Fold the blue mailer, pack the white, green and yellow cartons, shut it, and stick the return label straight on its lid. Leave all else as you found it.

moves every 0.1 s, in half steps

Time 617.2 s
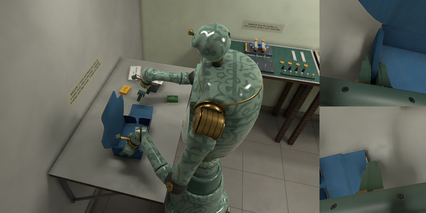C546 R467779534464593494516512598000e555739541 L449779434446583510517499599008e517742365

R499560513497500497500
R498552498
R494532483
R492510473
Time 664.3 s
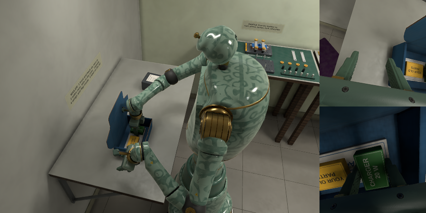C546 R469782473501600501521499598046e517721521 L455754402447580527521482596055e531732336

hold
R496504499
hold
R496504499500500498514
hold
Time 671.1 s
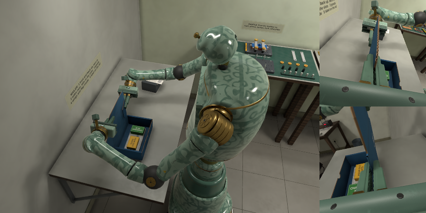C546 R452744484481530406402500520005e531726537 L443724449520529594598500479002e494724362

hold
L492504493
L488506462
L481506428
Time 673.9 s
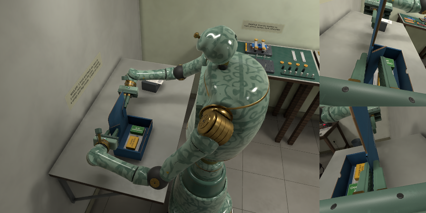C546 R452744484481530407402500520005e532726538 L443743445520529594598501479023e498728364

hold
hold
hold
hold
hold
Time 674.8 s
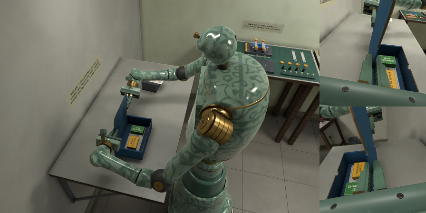C546 R456745484477530408403483518005e538729539 L447744444516529594596517479005e503732362

R546524484510502557500 L547526490514498558500e596556498
R542530485510502557500 L541532491514498558500e596552508
R540534485510502557500 L539536492514498556500
R538540486510502555500 L537542492514498556500
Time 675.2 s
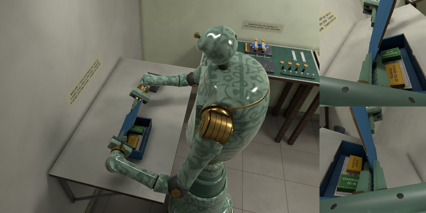C546 R466749481465526410420442514005e554738535 L457748442504525597579558482005e521741361

R532540487507502552500 L533542493515498552500
R520530490503502534500 L522532495511498532500
hold
hold
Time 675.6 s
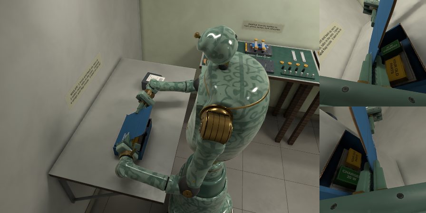C546 R471754480459521411438422510005e563743529 L462753441497519598562578486005e531745364

hold
L500510500502500498523
L501512496504500497531
L497512474504498497500
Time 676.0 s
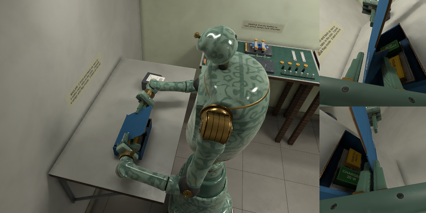C546 R470754480459521411437423511005e563743529 L462754440498519598562577486036e531745364

L491510449502498498533
L488500431497498495500
L489488431491496486500
L496464454480492472500
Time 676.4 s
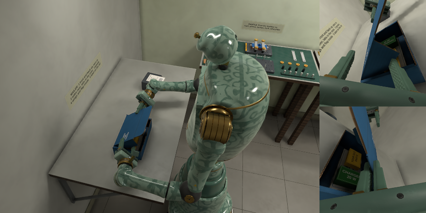C546 R470754480458521412437423511005e563743529 L461753429497521598566574486069e531743356

L506442478471488459500e491470437
L511430494465486452500e469458433
L512430498465484450500e448446437
L512438510462484455500e428440452
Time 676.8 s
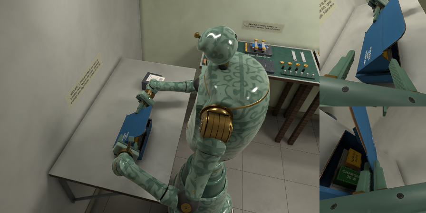C546 R470754480459521411438423511005e563743529 L464739426498544590587545480069e525734341

L514452528458484464500e412442480
L517474562450486476500e389452526
L519490592444488487500e369458577
L519498610440488494500e358452622
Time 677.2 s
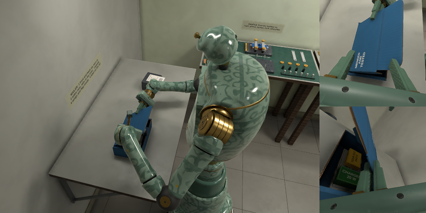C546 R470754480459521411438423511005e563743529 L468732439500573569595521478069e504723344

L518500615438488499500e359436656
L518504613439488501500e376418679
L518506606443490500500e405408688
L519520570459492500500e452438639
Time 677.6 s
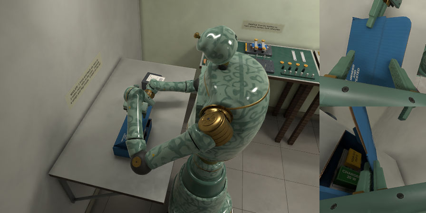C546 R470754480459521411438423511005e563743529 L473732462497595532597511478069e480709375

L519538531480496502500
L519544502496498511500
L520540496505500522500
L514542497508500527500
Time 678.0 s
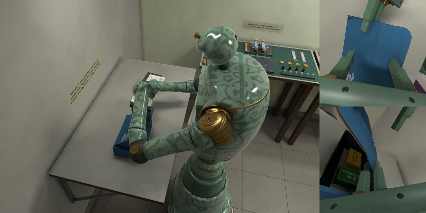C546 R471754480458521411438422510005e563743529 L478738466488596524596517480069e480709381

L508546498508500527500
L496548499505500525500
L486546501505500523500
L478542503506500517500
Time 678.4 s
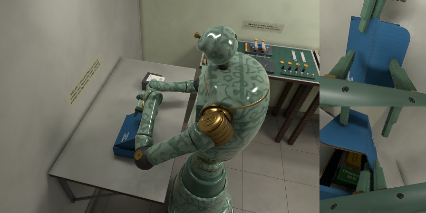C546 R471755480459521411438422510005e563743529 L478746466469591527591536480069e485716379

L470538502504500511486
L468536503502500508500
R499504496495500497500 L472536502501500504478
R503510495497498505500 L487538499
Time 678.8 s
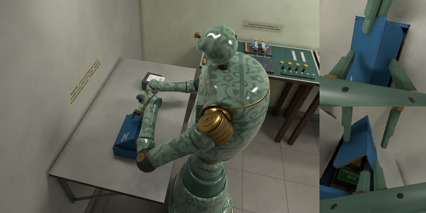C546 R471754480458521412438422511005e563743529 L474751467464589529589542481069e487719378

R507518494499498515500 L501536496503500504500
R509522494500498520500 L507534494502500512500
R511524494500498520518 L505528495504500518500
R507516494498496511500 L501520496502500512500
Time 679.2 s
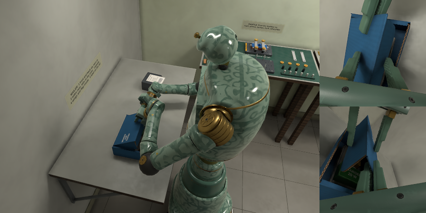C546 R472757479455517412450414508005e567745525 L475758467458585530585549482048e490722376

hold
R498502498498498498500 L495506497500500500500
R498502500
R501502516
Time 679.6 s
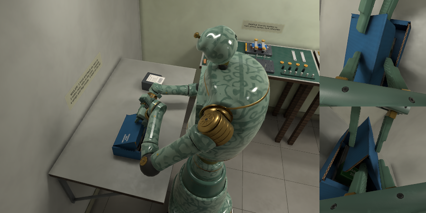C546 R473758479456516412451413509023e567745524 L475758467456584531584551482048e490723375

R504504538
R509504561500500500500
R511502571 L498508498500500500500
R508502549 L498514498501500506500
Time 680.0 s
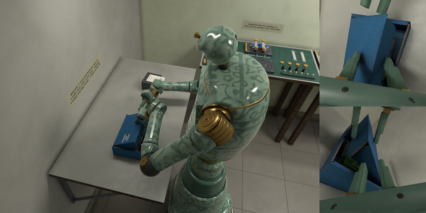C546 R475758491456516412451413509023e569743530 L475758467455584531584551482048e490723375

L500518498502500510500
R498504498 L501522496503500514500
L501522496503500514507
L503524495502500510500
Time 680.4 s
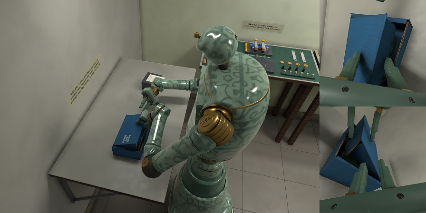C546 R476758493456516411451413509023e569742532 L476761467448579532579559483055e492725375

L505524495500500502500
L507520494495500478497
L509516494491500457493
L509516494488500443500
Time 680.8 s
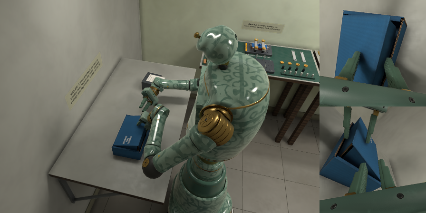C546 R476758493456516411451413509023e569742532 L478764466458585530585549482049e492725375

L505518497490500441495
L502520498490500441496
L498522498488500443500
L496520499491500459500
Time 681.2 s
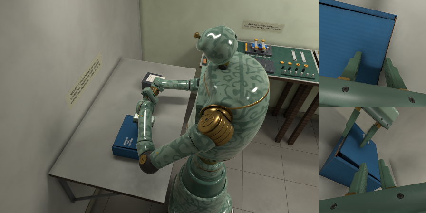C546 R476758493456516412451413509023e569742532 L479767466496597522597509479044e489722379

L498520500498500480500
L498514498
L498512498500498498500
hold
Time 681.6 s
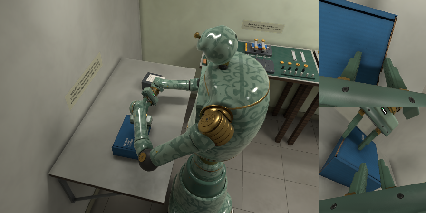C546 R476758493456516411451413509023e569742532 L479768466505598521598500479044e488721381

hold
R524498536507514505507 L498492498500500502500
R552494571512530508500 L491474494502500502460
R570490589515536511500 L470466474509500504460
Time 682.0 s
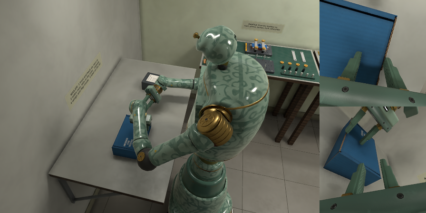C546 R481757500447518417454412510030e579742533 L478766466505598521598500479032e487720380

R570488588515536511500 L448474448517502505467
R563490587517534511500 L428484429521502504500
R562492589514534509500 L418488421523502503500e515502427
R561496594512532510500 L418490421526504505500
